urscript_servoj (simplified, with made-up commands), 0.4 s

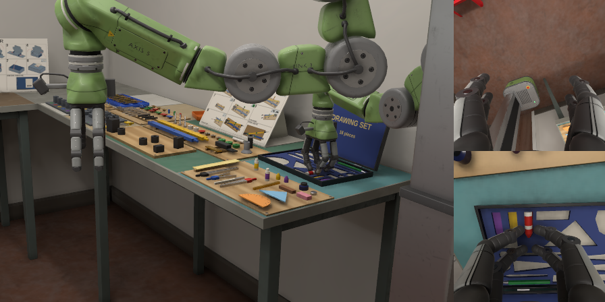R joints 4 7 24 69 137 123 134, 525 -230 20, 0 0 -100, 100 -2 0, 14, tips 18 -15 146, 18 15 146, -18 11 144, -18 -11 145. L joints 54 -18 90 43 114 155 -143, 320 531 217, 0 0 -100, 92 -38 0, 126, tips 18 74 147, 18 -74 147, -18 -74 147, -18 74 147. Torso joints 769. Base. Camera -635 863 495, 80 -53 -26, -55 -84 3
right: servoj([0.0738, 0.1182, 0.4225, 1.1972, 2.3918, 2.1544, 2.3402])
right: rq_move(226)
right: set_thumb([0.018, -0.015, 0.146])
right: set_index([0.018, 0.015, 0.146])
right: set_middle([-0.018, 0.011, 0.144])
right: set_ring([-0.018, -0.011, 0.145])
left: servoj([0.9501, -0.3188, 1.5732, 0.7562, 1.9921, 2.6993, -2.4896])
left: rq_move(0)
left: set_thumb([0.018, 0.074, 0.147])
left: set_index([0.018, -0.074, 0.147])
left: set_middle([-0.018, -0.074, 0.147])
left: set_ring([-0.018, 0.074, 0.147])
set_torso([0.769])
set_base([0.000, 0.000, 0.0000])

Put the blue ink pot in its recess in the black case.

right: servoj([0.0721, 0.1128, 0.4329, 1.2028, 2.3820, 2.1706, 2.3323])
right: rq_move(222)
right: set_thumb([0.018, -0.016, 0.146])
right: set_index([0.018, 0.016, 0.146])
right: set_middle([-0.018, 0.016, 0.146])
right: set_ring([-0.018, -0.015, 0.146])
set_base([0.000, 0.000, -0.0001])
